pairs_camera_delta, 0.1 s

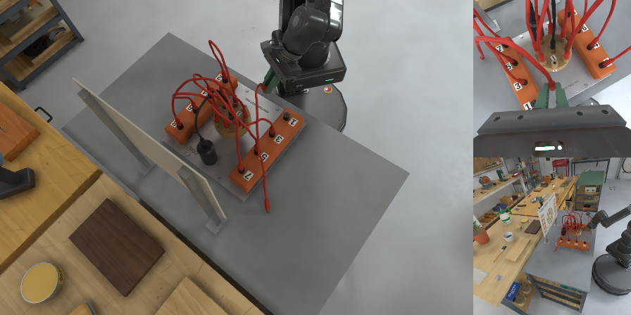R 93 -216 972, -39 56 74, -44 -81 38, 13. Base. Camera 981, -10 -42 -90

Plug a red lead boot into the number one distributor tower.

position x=-49 y=+17 z=+8 rotation rx=-6.0 ry=-7.6 rz=+4.7 grip=-13
